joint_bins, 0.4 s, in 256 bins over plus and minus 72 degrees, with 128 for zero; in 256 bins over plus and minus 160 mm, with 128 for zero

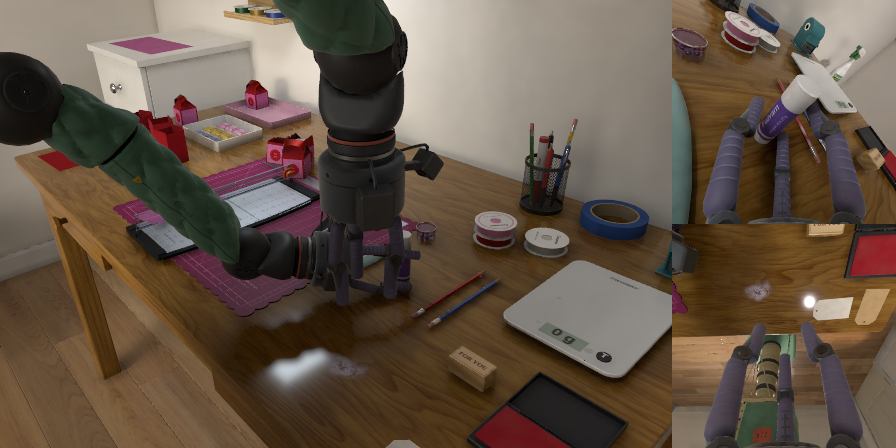R joints -4 57 -13 93 152 -47 -7, 612 -137 169, 0 0 -100, 50 -86 0, 45. L joints 5 88 11 48 132 43 68, 817 -11 40, 82 -53 -20, -12 -51 85, 52. Torso joints 261. Camera 278 -498 509, 56 68 -48, 76 -65 -4

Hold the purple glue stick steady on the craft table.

128 128 128 128 128 128 128 112 128 128 128 128 127 127 129 69 128
